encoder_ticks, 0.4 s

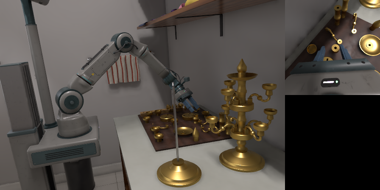R joints -16 46 0 90 -62 45 114, 703 41 88, 42 -52 -74, -78 -62 -1, 50. Torso joints 512. Base. Camera 209 -1083 479, 18 96 -23, 97 -21 -10
1868,2572,2053,3069,1339,2557,3350,50,512,0,0,2048

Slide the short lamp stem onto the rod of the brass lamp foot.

1875,2623,2036,3075,1289,2514,3411,50,512,0,0,2048
